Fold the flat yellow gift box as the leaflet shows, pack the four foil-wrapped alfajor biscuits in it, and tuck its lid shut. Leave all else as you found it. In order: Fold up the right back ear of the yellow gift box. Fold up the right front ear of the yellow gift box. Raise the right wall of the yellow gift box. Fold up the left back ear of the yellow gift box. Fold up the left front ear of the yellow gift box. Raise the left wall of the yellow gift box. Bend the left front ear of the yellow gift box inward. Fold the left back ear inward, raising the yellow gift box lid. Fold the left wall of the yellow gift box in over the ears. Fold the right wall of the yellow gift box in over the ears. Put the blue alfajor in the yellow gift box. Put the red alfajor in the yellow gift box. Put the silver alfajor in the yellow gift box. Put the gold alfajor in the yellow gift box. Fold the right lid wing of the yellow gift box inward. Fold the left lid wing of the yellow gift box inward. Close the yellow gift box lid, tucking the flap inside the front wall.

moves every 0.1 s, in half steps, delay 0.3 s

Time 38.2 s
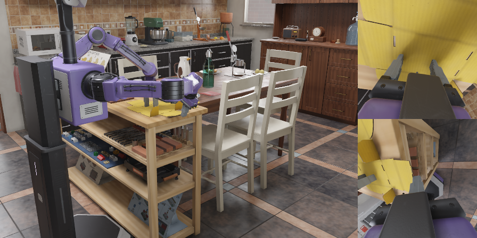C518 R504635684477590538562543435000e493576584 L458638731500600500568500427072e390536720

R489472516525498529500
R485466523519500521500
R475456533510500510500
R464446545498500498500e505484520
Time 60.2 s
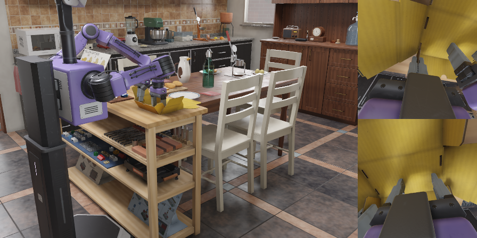C518 R470639719501600500566500425072e482563639 L442629737484598486567501426003e379533732

L523526515
L518520509500498502510
L514510503
L514496501504498496510
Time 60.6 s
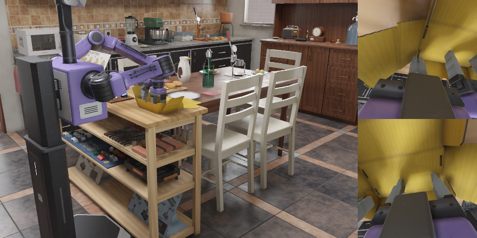C518 R470639719501600501566500425072e482563639 L446631740477595479567500425003e385542734

L527464515510498488500
L541444534517498481504
L560446554521500477500
L573460567521500477503
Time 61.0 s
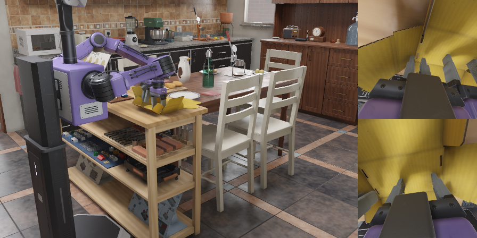C518 R470639719501600500566500425072e482563639 L448630741478595480567500426017e387544734

L581484573521500477500
L583502575519500479500
L573510569517500481500
L560512556513500484500
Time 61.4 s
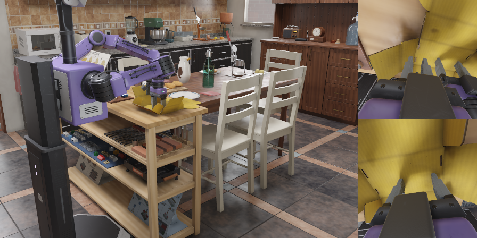C518 R470639719501600500566500425072e482563639 L457623749489599490568500426024e387542732

L539510538508500490500
L521508519504500496503
hold
hold
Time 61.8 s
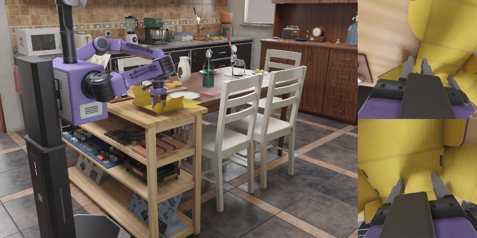C518 R470639719501600500566500425072e482563639 L468624760499600499568500426024e393551731

L502502502
hold
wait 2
L506526504500502500500
L510548504500504500500
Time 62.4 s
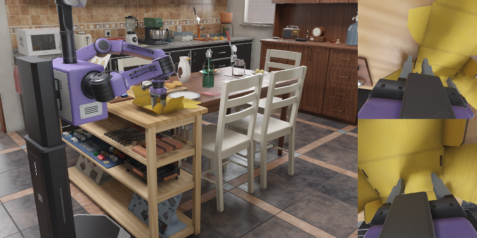C518 R470639719501600500566500425072e482563639 L469624761500600500568500426027e393552731

L512560504
L512552504500504500500
L508534504
L504518504
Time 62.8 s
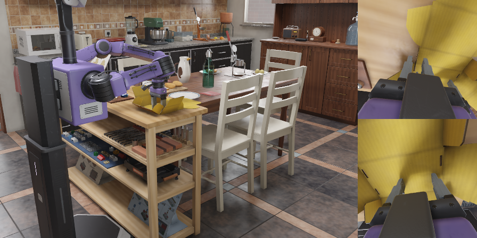C518 R470639719501600500566500425072e482563639 L470629761500600500566500425027e395555731

hold
L502504502500500500494
hold
L502502502500500500494
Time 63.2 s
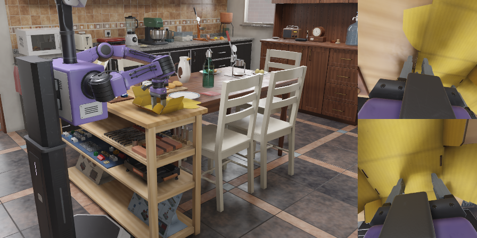C518 R470639719501600500566500425072e482563639 L471633761500600500566500424027e396558731

hold
L502502502500500500495
hold
L502502502500500500497
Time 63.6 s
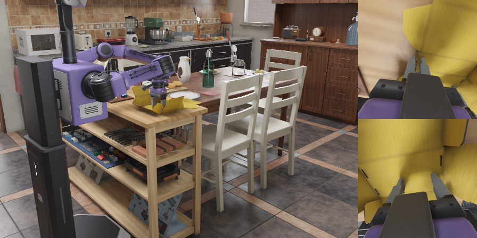C518 R470639719501600500566500425072e482563639 L471633761500600500566500424015e396558731

hold
L502502502500500500497
hold
Le498504508
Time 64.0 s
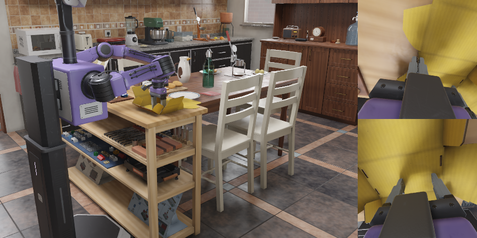C518 R470639719501600500566500425072e482563639 L471633761500600500566500425007e396557732

hold
Le493512520
Le489516524
Le487520528
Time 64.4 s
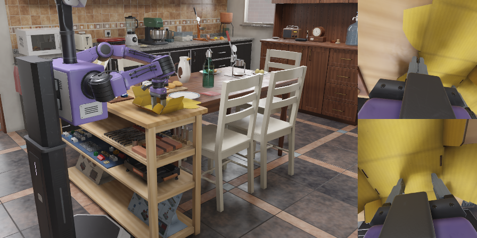C518 R470639719501600500566500425072e482563639 L471633761500600500566500424006e395558732

L500496500502500496500
L496490496506500492500
L488480490513500486500
L481474483517500481500
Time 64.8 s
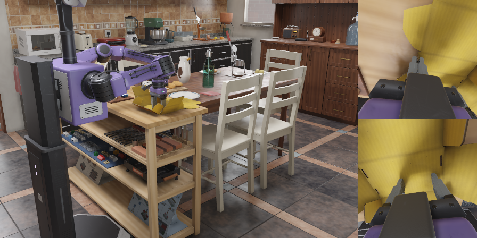C518 R470639719501600500566500425072e482563639 L471633761500600501566500425006e393560736

L473470477519500475500e436402511
L469472473521500473500e432402501
L465476469521500471500
L461478464523500473500
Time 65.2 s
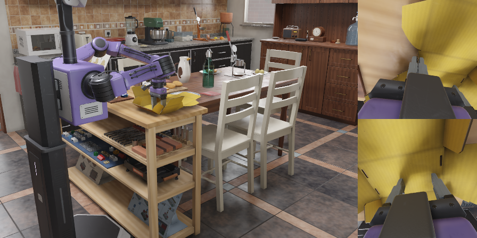C518 R470639719501600500567500426072e482563639 L469631760508599508566501425006e388552738

L461488462519500475500
L463496463517502479500
L467506465513502482500
L471512465511502486500
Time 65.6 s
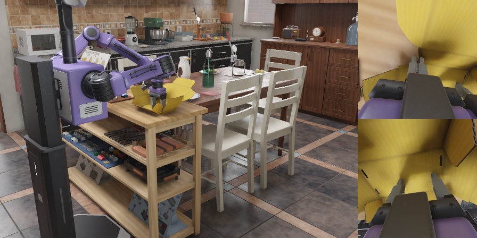C518 R469638719501600501569500427072e482562638 L462628755526594524566501425006e377533734

L475518467508502488504
L479522471508502488504e523476423
L485524477506502492500e522488441
L493520486502502496500e515498469
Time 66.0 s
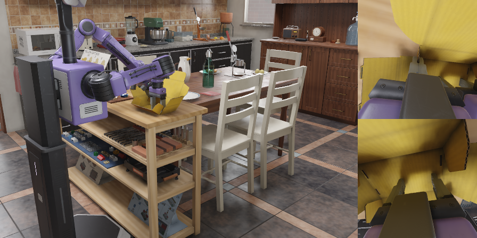C518 R469639719500600500569500428071e482563639 L457629751535588531566500425004e377525723

Le506504494
L504512494
hold
L506510494498504502504
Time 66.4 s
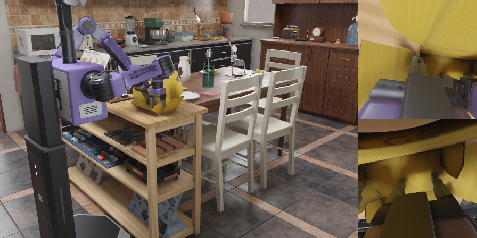C518 R469639719500600500569500428071e482563639 L454631749539585535567500425003e380522715

hold
hold
hold
L504514492
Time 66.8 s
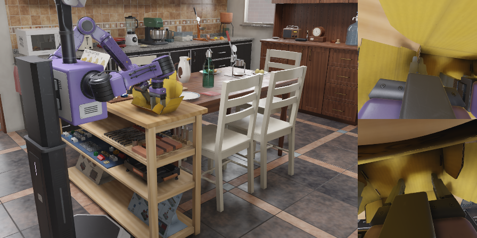C518 R469639719500600500569500428071e482563639 L454631749539585535567500425002e380522714

R508516498496504498494 L500520490
R508482498
R508442496498502498494e496468494
R508406494500486496496e499456480
R506390488502466496500e505460470
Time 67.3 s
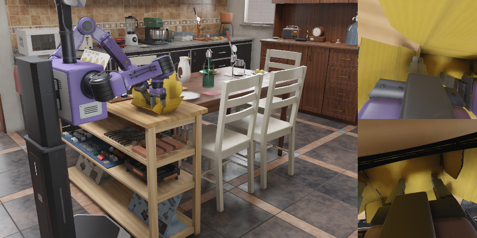C518 R469638719500600499569499427066e482563639 L454632748540585535566499425003e380522712

R507412482504442498500
R509442476504424498504
R513466474506412498500 L502514498498500504500
R513480472504406498504e526522459
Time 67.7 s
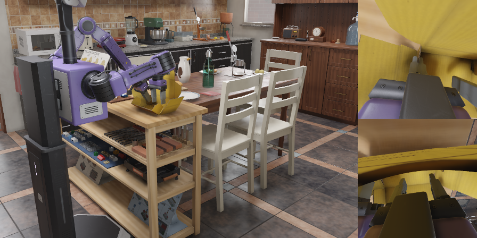C518 R470623717502600501578499438062e483557635 L454632748540585535566500425002e380522712

R513486474502404498500e523528465
R513492474498404498504e519530473
R515494477496406498500e515528479
R515498479494406500507e513530484
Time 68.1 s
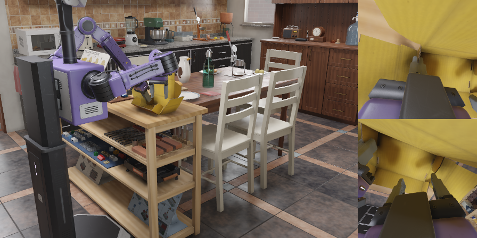C518 R472618713502600505599499484070e487559628 L454632748540585535566500425002e380522712

R517500479494406500500e510526488
R519504479494408498513e511528486
R521512477496424498500e511528484
R521520477496444498500
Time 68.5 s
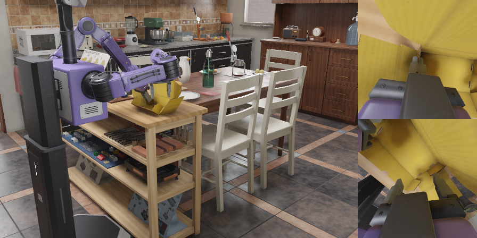C518 R474617709500600503593499537081e489563625 L454632748540585535566500425002e380522712

R517518483
R508512490498486500500
hold
R502502500
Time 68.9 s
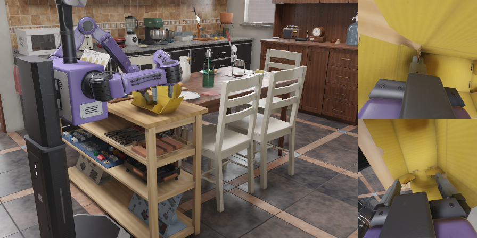C518 R477619706501600501575499567094e490567623 L454632748540585535566500425002e380522712

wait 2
R502512500498502504500 L502514498498502504490
R504524496496504506500
R504530496494504506500
R506526496494504506500
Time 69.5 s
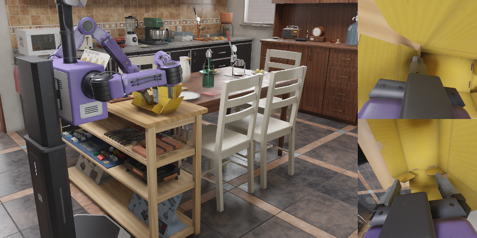C518 R477620705501600501572499569094e491568622 L454632748540585535566500425002e380522712

R508518502494502506500
R512514508494500508485
R516514513494500508500
R515518515494500506484
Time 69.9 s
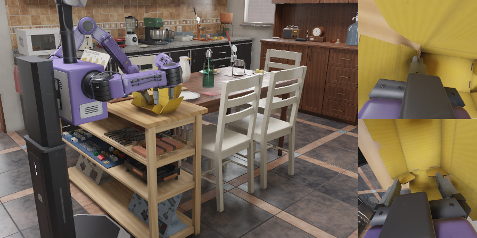C518 R478623704497600498573504568094e491569623 L454632748540585535566500425002e380522712

R512516512
L504516498498500504511
L506506496e495506522
L506492496496500506510e478502541
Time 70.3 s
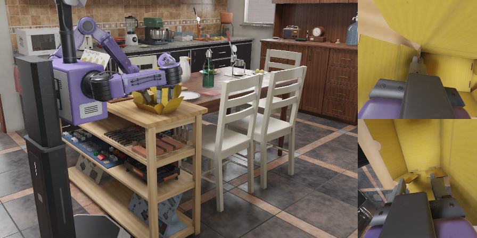C518 R479623705493600494573509567063e490569625 L454632747540585535566500425002e381522712

R504514502 L506456498487498516500e442506596
L494432496475496529504e423518625
R506516506 L482414499462496539500e423530627
R508518512500500500485 L470410505456498542504e436534602
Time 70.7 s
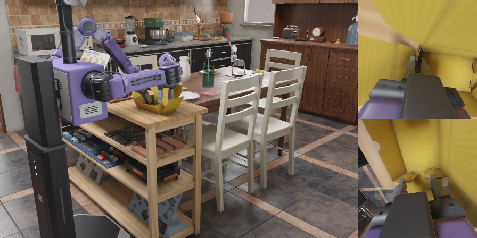C518 R480623706493600494573509567063e489569626 L455632747538586534566500425015e378522718

R509520514504500496500 L455406516453500536500e437530580
R511522516508500490472 L443410530453502528503e433526567
R509522514521500477500e509516480 L428424547453502518500
R507518514529500465490e513516464 L420440561458504508500
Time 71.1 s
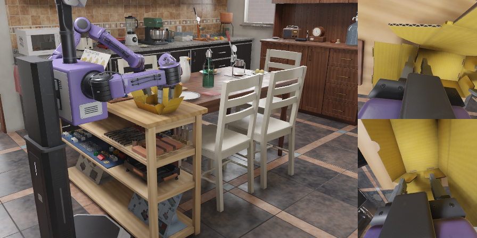C518 R480624707494600495573508567048e489570627 L452618746520596517568499426023e365527736

R506518510527500471500e513520464 L417472575464502497500
Re509514476 L421498581468502489503
R500514500506500494500 L427530581471500481500
L435550574471500477500
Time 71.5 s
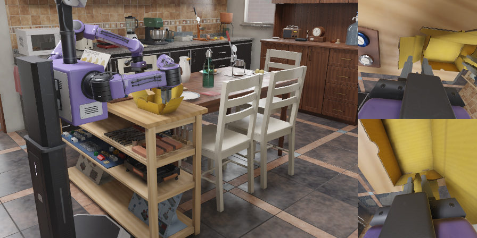C518 R482625709504600503574495567022e490571624 L442607752512599495567489427026e355530743

L456572550471500475500
L479582523473500477500
L510574488477500481500
L533556465483500485500e505544518
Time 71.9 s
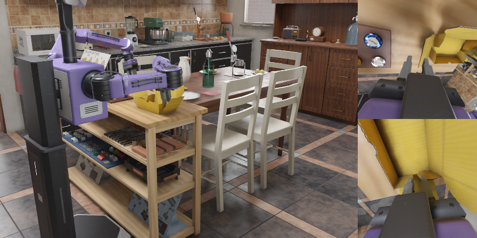C518 R482625710512599511573484567022e491572622 L429608765521595478565470430029e340538753

L533530465488500490500e512526510
hold
L508504492
hold
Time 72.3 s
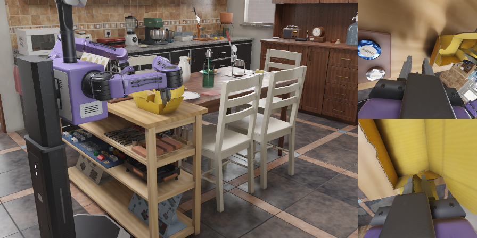C518 R482625710512599511573484567022e491572621 L428620766532588465560453435029e335548758

hold
L502500500
hold
hold
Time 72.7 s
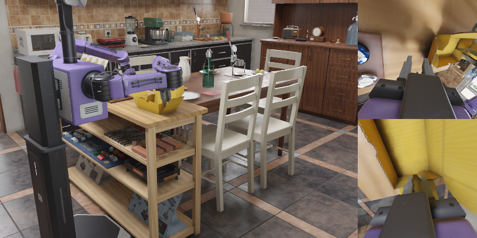C518 R482625710512599511573484566022e491572622 L431622763534586463559450437029e336550758

L502498498
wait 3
R498514498496498506500
R496516496492498510496
R496518496487498514500
R496518496483500517497
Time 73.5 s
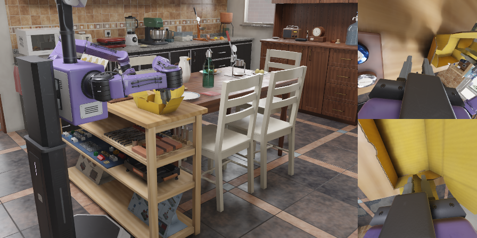C518 R482625710512599511573484566022e491572622 L431622762534586463559450436029e336549758

R496518496479500521500
R496518496479500523497
R498518496483500517500
hold
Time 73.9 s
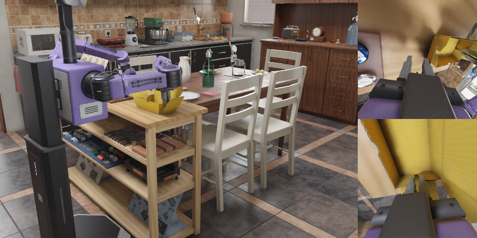C518 R481626710506600506573491568013e491572623 L431622762534586463559450436029e336549758

R500514498496500504500
hold
hold
hold
